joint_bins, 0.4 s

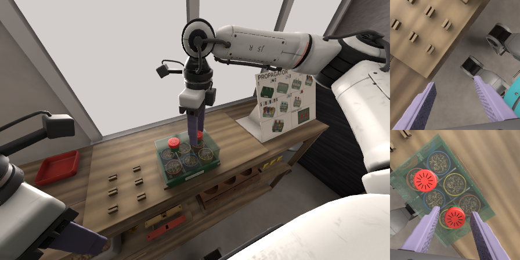R joints 109 40 -92 104 -74 96 18, 430 -160 952, 0 0 -100, 74 -67 0, 57. L joints 117 43 -89 134 -63 90 49, 274 136 950, 0 0 -100, -67 -74 0, 70. Torso joints 268. Base. Camera 147 -33 1245, 69 -29 -66, -39 -92 0

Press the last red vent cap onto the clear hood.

134 127 132 123 134 136 126 113 128 128 128 128 128 128 128 140 128 128 128 128
